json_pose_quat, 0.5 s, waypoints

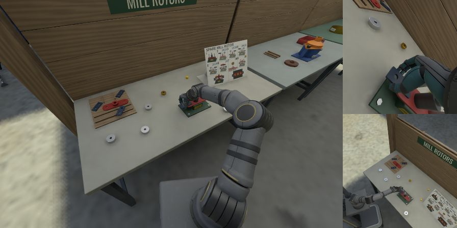R 620 10 63, 1 -5 -100, 91 42 -1, 34, tips 13 15 104, 18 62 105, 4 62 105. Base. Head -6 49. Camera 18 151 670, 66 -6 -75, -10 -100 0
{"arm": {"position": [0.620, 0.010, 0.063], "rotation": [0.017, 0.537, 0.843, -0.017], "gripper": 0.034, "thumb": [0.013, 0.015, 0.104], "index": [0.018, 0.062, 0.105], "middle": [0.004, 0.062, 0.105]}, "base": [0.000, 0.000, 0.000], "head": [-0.098, 0.850]}

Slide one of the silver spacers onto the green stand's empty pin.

{"arm": {"position": [0.620, 0.011, 0.066], "gripper": 0.049, "thumb": [0.013, 0.006, 0.104], "index": [0.017, 0.072, 0.105], "middle": [0.004, 0.073, 0.105]}, "head": [-0.101, 0.849]}
